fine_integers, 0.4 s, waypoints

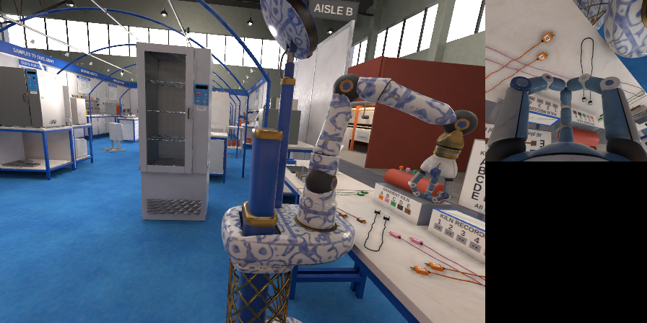R 352 -148 1093, -3 17 -99, -15 97 17, 4, tips 0 -10 132, 8 5 132, -9 5 132. Base. Camera -327 -796 1325, 11 97 -20, 99 -10 6
35173,-14786,109287,2366,-31043,-2636,421,0,-1013,13242,846,517,13244,-900,493,13244,0,0,0

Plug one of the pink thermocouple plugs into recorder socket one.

44457,-7642,99054,4678,-30328,-5312,451,0,-1047,13249,869,565,13226,-913,510,13258,7,-4,0
